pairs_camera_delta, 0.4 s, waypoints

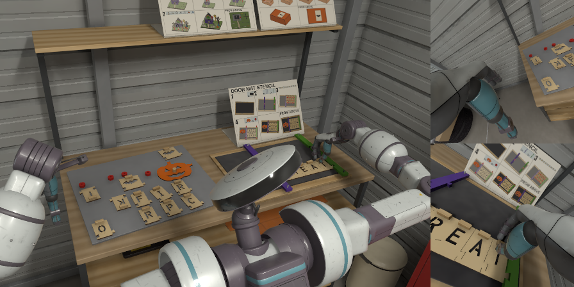R 501 68 1802, -11 84 53, -41 -53 74, 10, tips 22 44 153, 31 74 155, 6 75 155. L -470 170 1041, -6 85 52, 65 43 -62, 119, tips 21 14 152, 30 -130 154, 6 -130 154. Base. Camera 1021, 6 -85 -53

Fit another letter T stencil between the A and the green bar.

R: position x=+0 y=+1 z=+1 grip=+14 thumb thumb_x=+0 thumb_y=-9 thumb_z=+0 index index_x=-1 index_y=+5 index_z=+0 middle middle_x=+1 middle_y=+4 middle_z=+0 | L: position x=+0 y=+0 z=+0 | base forward=+0 left=+0 turn_left=+0.0
